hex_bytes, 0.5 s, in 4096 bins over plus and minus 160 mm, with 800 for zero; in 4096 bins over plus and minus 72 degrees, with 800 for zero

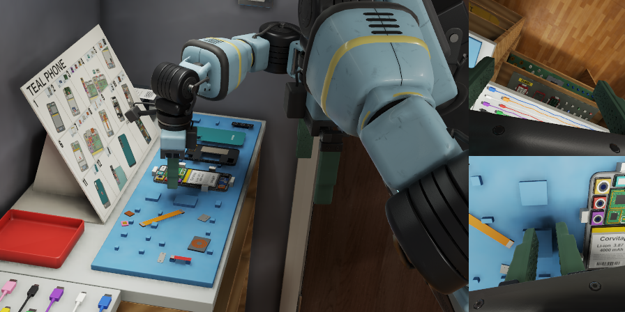R -77 690 1245, 1 100 0, -3 0 100, 21. L 129 409 784, 0 100 0, 10 0 -99, 110. Base. Camera 744, 3 45 89, 100 -7 0

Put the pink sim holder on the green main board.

B7A3968517FB8026AFCE8800800800800800800000800800800
